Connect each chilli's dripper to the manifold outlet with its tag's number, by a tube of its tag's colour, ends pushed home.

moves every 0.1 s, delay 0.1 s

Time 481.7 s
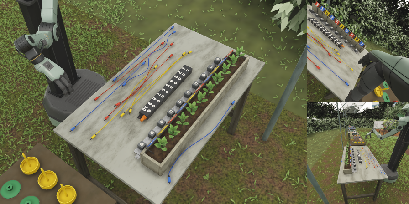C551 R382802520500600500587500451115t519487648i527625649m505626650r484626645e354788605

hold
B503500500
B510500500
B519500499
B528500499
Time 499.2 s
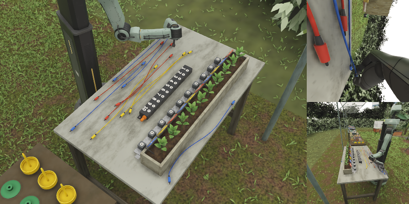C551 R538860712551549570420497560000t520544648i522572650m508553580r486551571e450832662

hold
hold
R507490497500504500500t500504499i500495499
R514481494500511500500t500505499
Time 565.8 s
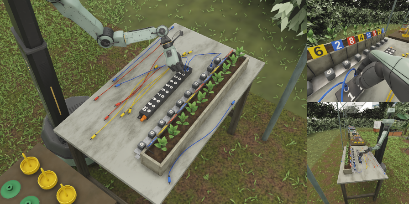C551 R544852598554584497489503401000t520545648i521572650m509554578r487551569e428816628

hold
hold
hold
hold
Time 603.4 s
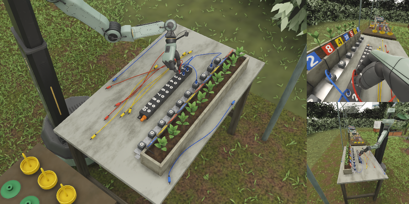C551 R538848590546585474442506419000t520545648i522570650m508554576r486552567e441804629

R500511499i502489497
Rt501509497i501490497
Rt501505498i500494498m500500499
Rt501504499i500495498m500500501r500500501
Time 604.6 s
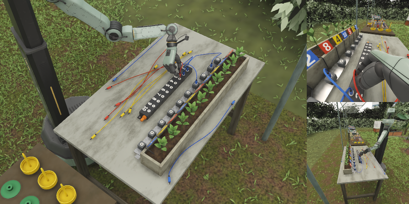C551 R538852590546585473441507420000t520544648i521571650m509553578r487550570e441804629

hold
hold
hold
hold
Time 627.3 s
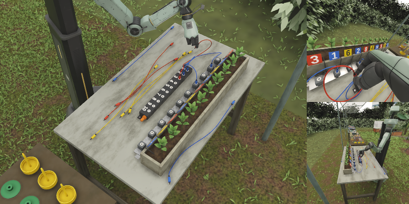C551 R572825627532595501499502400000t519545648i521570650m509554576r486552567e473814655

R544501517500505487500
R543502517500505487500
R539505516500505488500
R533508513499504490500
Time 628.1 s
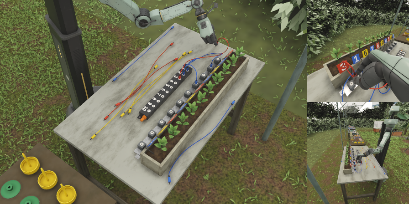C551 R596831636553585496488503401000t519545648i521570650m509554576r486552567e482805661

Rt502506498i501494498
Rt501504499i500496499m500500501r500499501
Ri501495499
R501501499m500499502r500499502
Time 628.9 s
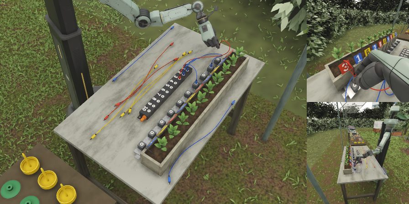C551 R601839633560580495489503401000t520544648i522570651m509553578r486551569e482806660

R500532498499500492500t501508497i501492497m500501499r500501499
R499530500499500493500t501509497i501490496
R499524500t501510497m500501498r500501498
R499517500t501506498i501494498
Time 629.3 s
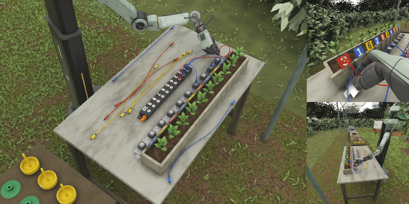C551 R601851633566575495489502401000t520544648i521569650m509554576r486552568e478810660

R500509496t501505499i501496499m499500500
R500503494m500499501r500499501
R500499495t500503499i501494498m500499502r500499502
Rt500503499
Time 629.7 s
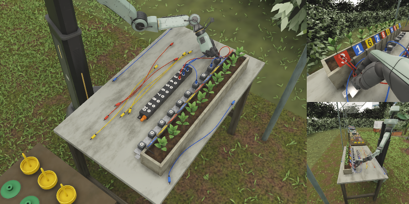C551 R601852631566575495489503401000t520544648i522570650m508553577r486551569e477810659

hold
hold
R500500500504500499500
R500501499507500498500
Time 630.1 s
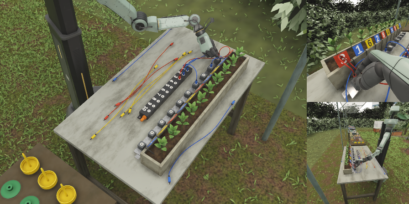C551 R601852631566575496489505401000t519543648i522569650m508553578r486551569e477810659

R500502499505500498500
R500504500
R500504500
R500504500
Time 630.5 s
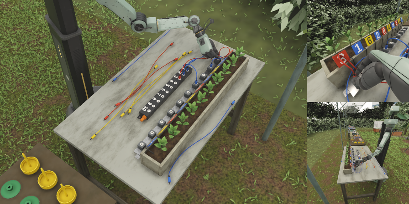C551 R601854631568573499489509401000t519543648i522569650m508553578r486551569e477811658

hold
Rt501506499i501494499
Rt501507498i501492498m500500499r500500499
R500502500t501509498i501491498
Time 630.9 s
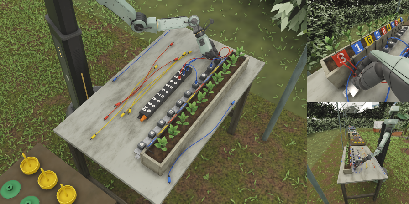C551 R601854631568573499489509401000t520543648i522568650m508553577r486551569e477811658

Rt501511497i501489496m500501498r500501498
R500503500t501514496i502486495
R500505500t502518494i503482493
R500506500
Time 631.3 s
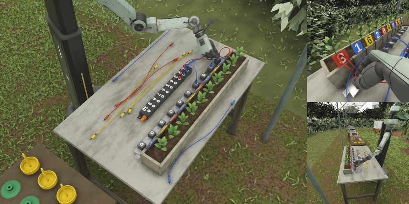C551 R601854631568573499489509401000t520543648i522567650m508554576r486552567e477810658

R499508501
R499508501
hold
hold
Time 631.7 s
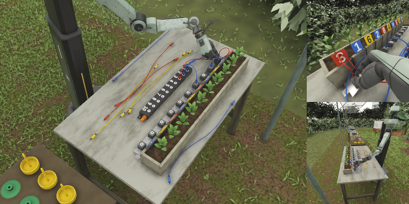C551 R601855631568573499489509401000t520543648i522567650m508554576r486552567e476811658

R501502500
R501499500t501518494
Rt501513496i502489496m500500502r500499503
Rt500503499i500499499m500499505r500497507
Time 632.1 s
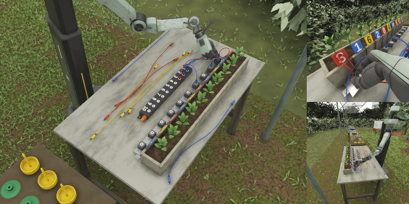C551 R601855631568573499489509401000t519543648i522567650m508554577r486551569e476811658

Rt500496500i499506500m500497510r500498508
Rt500495500i499506500m499499510r500499507
Rt500495500i499506500r500499506
R501499500500500501500i499503501m500501504
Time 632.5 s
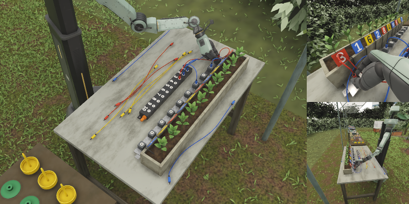C551 R601855631568574499489509401006t519538648i521574650m508553587r487549578e477811658

R503494501498500506500t500499500
R505489501496500512500t500501500i500499500m500500502r500500501
R506488501495499514500
R505490502496499514500
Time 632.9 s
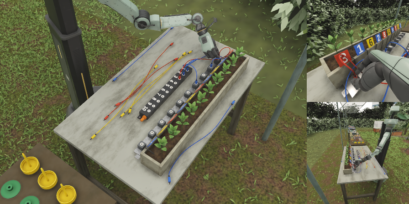C551 R602851631556582496489503401005t519539648i521573650m508553589r487548580e484803659

R502494501498500509500
hold
hold
R500499500t500501500i500499500
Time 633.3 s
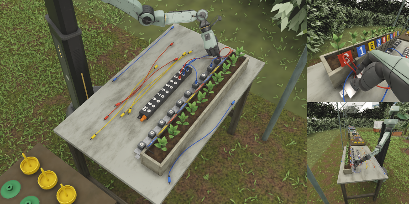C551 R603850631550587494489500401005t519539648i521573650m508553590r487548580e488799660

Rt500504500i500496500
hold
Rt500504500i500496500
Rt500499500i500499500
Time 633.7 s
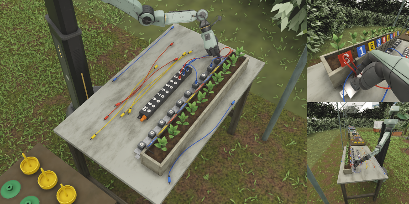C551 R603850631550587494489500401000t519543648i522569650m508553590r487548580e488799660

Rt501505499i501495499m500500499r500500499
Rt500500501i500499500m500499500r500500501
Rt500501500i500499500m500499500r500500501
Rt500507498i501492498m500500498r500500498
Rt501514495i502486495m500500496r500500496
Rt501514495i502486495
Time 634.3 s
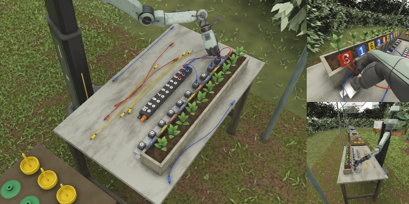C551 R603850631550587494489500401000t520545648i522566650m508552588r487549579e488799660

R500503500t501512496i502488496m500500496r500500496
R500505501t501511497i502490497m500500496r500500497
R499507501t501510497m500500496r500500497
R499510501t500509497i501491497m500500496r500501497
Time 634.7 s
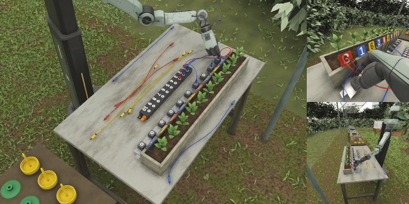C551 R603850631550586494489500401000t520545648i522565650m508552583r487549574e488799660

R499512500t500508498i501493498m500500496r500501497
R498514500t500507498i501494498m500500496r500501497
R498516500t500506498i501495498m500501497r500501497
R498517500t499506499i500496499r500501498
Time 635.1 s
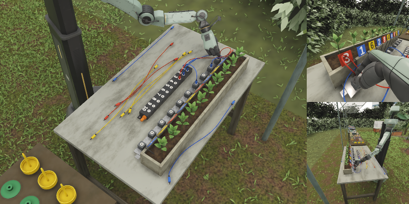C551 R603851631551586494489500401000t521544648i523565650m508553578r486550570e488799660

R498517501m500501500
Ri500496499
Rt499507498m500500501r500500501
hold
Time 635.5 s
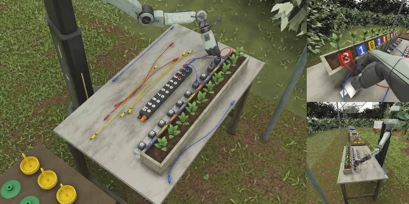C551 R603851631552585494489500401000t521544649i523565650m508553578r486550570e488799660

R497517500t499505499i500498500m500500502
R495519499t499504499m500500503r500499502
R494521497m500499504r500499503
R495521497t498504499i499499500m500499504r500499504
R499517498
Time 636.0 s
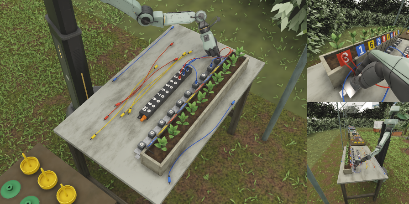C551 R601853631552585494489500401000t522543649i523565650m508552582r487549573e487801659

Rt497504499i499499500m500500503r500500503
R501516500t498503499m500500503
R500516501r500500502
R499516502m500500502r500499502
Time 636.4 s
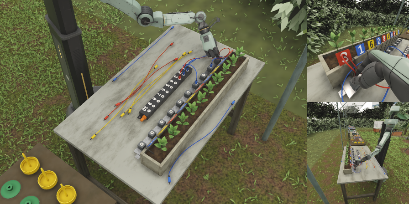C551 R602853631551586494489500401000t521543649i522565650m508552585r486549575e487800659

Ri500500499
R499516500m500500501
Rm500500501r500500501
Rt498504499i500498500
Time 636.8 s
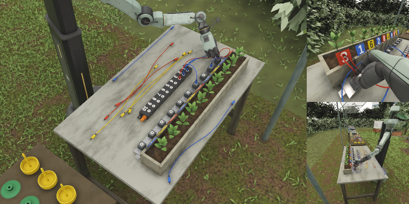C551 R602853631551586494489500401000t522543649i522566650m508552587r487548577e487800659

Rt498508498i501494499m500500499r500501499
Rm500500496r500500497
R499515500i501494498
R500508500m500500496r500500497
R501501500t498506499i500496499m500500497r500501497
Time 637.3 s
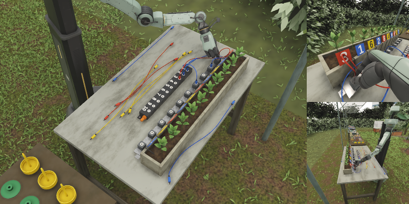C551 R601853631551586494489500401000t522543649i523565650m508552583r487549575e487800659

R502500500t498505499i500497499
R501499500i500498499m500501500
Rt499502499i500500499m500500502r500500502
Rt499498499i499504500m500499504r500499505
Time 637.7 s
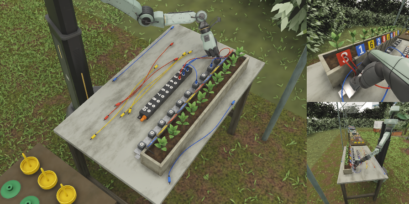C551 R602852631550587494489500401000t520543649i522567650m508553583r487549573e487800659

Rt499496499i499507500m500499505r500499506
Rt500496500m500499504r500499505
Rm500500503
R498499501m500501503
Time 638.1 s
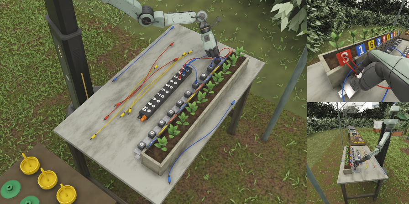C551 R602852631550587494489500401004t519539649i521573650m508552588r487548579e487800659

R490493503t500498500i500503500
R481486507
R475479514
R473475519500498502500
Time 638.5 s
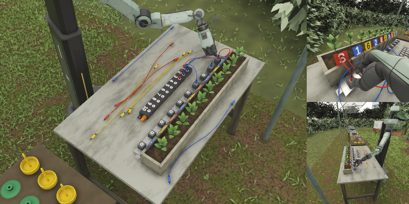C551 R595846634550586495489500401007t519537649i521575650m508553590r487548579e480807661

R481480515499489509500
R492488508499480517500
R497494504498477521500
R498495505497476520500
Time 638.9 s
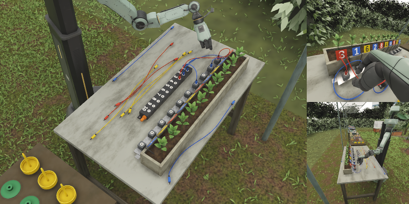C551 R588840639530595503514499401008t519537649i521575650m508553590r487548579e479808660

R496496506495475519500
R495497507493475519500
R495499507492475517500
R496499507491474516500
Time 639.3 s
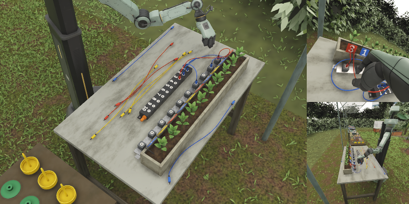C551 R585839642502600499550499414008t519537649i521575650m508553590r487548579e482805660

R495501508489473514500
R494501509488473512500
R492503509487474511500
R492503509486473510500
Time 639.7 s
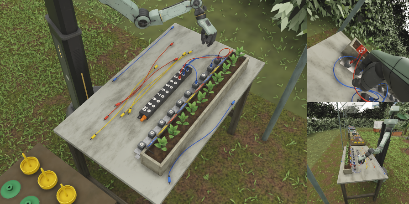C551 R581840645485596475584499446008t519537649i521575650m508553590r487548579e481807662

R492504509486473508500
R491505509486473506500
R490506508486472504500
R489506507486472502500
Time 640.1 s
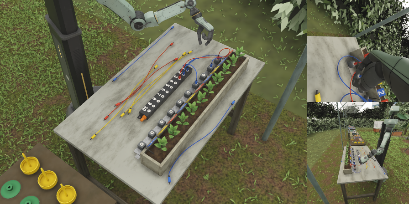C551 R578842648494586449599499486008t519537649i521575650m508553590r487548579e471814664

R489506507486471500500
R488507506487471499500
R488507505488471498500
R488507504489471497500
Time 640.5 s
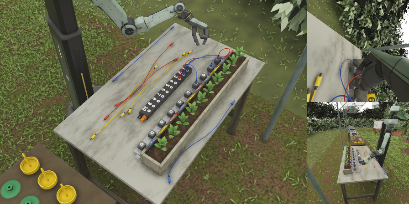C551 R575843650518575437597498526008t519537649i521575650m508553590r487548579e455824662

R488507503491472496500
R488508502492472496500
R490507501493474495500
R491506500495477495500
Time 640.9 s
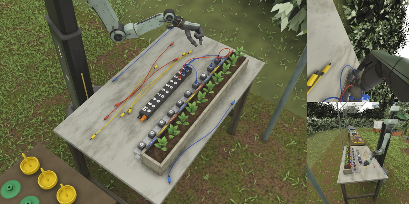C551 R571846651549565442577498564008t519537649i521575650m508553590r487548579e439831657

R492506500496478496500
R493506500497479496500
R493506499498479496500
R493505499498479496500
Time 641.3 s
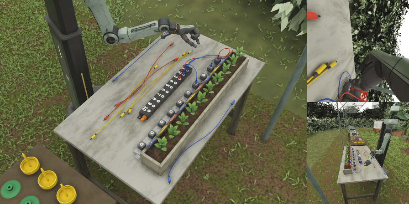C551 R568848652570558459552498585008t519537649i521575650m508553590r487548579e431833653

R493505499498479497500
R494505498499478497500
R494506498499476497500
R494507498500474497500
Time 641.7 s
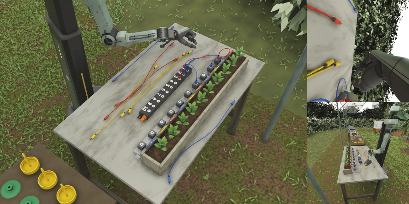C551 R565850653584552488516498599008t519537649i521575650m508553590r487548579e432832650

R494507498500471497500
R494507498500469498500
R495508498501468499500
R494510498501469500500
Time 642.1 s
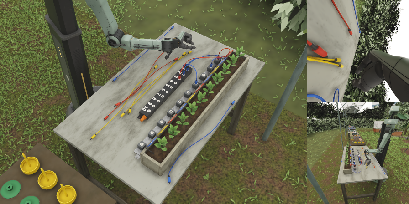C551 R563853654585548523475498597008t519537649i521575650m508553590r487548579e444828642

R493512500500473501500
R493517502500484501500
R493520503
R495514502
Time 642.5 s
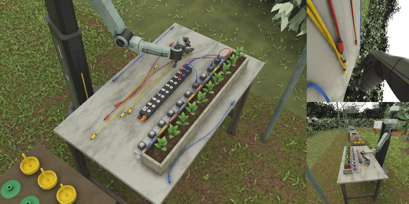C551 R559860655576547544452497588008t519537649i521575650m508553590r487548579e453824637

hold
hold
R500500500
R500501500
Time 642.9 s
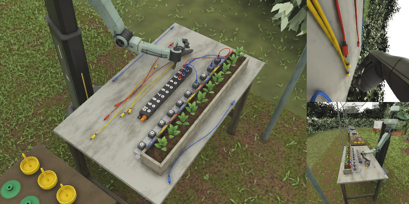C551 R559861655576548543452497588008t519537649i521575650m508553590r487548579e453824637

R499506501499499501500
R500511500
R500514500499499501500
R500514500499499502500
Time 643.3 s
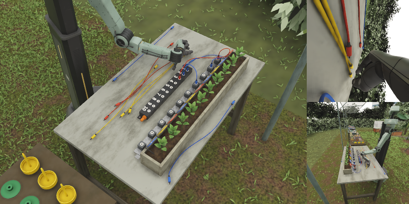C551 R559865655575550544451497587008t519537649i521575650m508553590r487548579e455823637

R500512500
R500509500t500502500i500499500
R500506500t500504500i500496500
Rt501504499i500497499m500500499
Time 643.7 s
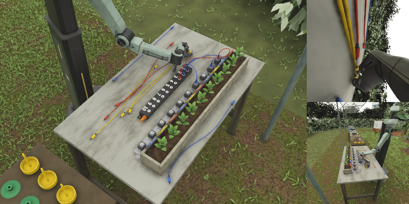C551 R559869655574550544450497587007t519538649i521575650m508553590r487548579e456822636

Rt501508498i501493498m500500497r500501497
Rt502511497i502489497m500499496r500500496
Rm500500496
Rt501506499m500500496r500500497
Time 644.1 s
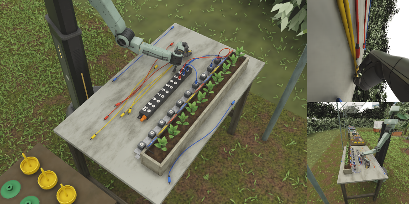C551 R559869656574550545450497587000t520546647i521574650m508552586r487548576e456822636

R501502499t501504499m500500496r500500497
R501500499m500500496r500500497
R500497500t501505498i502490497m500500496r500501497
R500492500m500500496r500501497
